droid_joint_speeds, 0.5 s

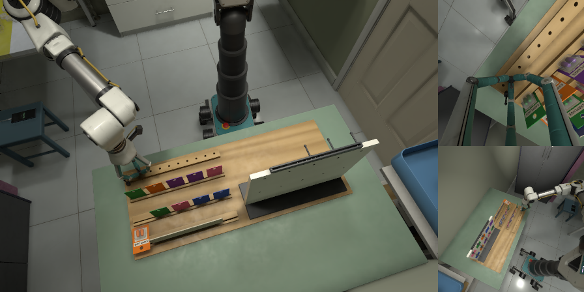R joints 60 69 -85 107 72 -71 22, 490 -410 49, 1 0 -100, 95 32 1, 10, tips 0 -11 199, 10 6 199, -10 6 199. Torso joints 456. Base. Camera 851 -149 889, -44 3 -90, 13 99 -4

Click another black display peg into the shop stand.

[-0.09, 0.16, 0.02, 0.51, -0.49, 0.29, 0.54, 1.00, 0.000, 0.000, 0.000, 0.000, 0.000, 0.000, 0.000, 0.000, 0.000, 0.000, 0.000, 0.000, 0.000]
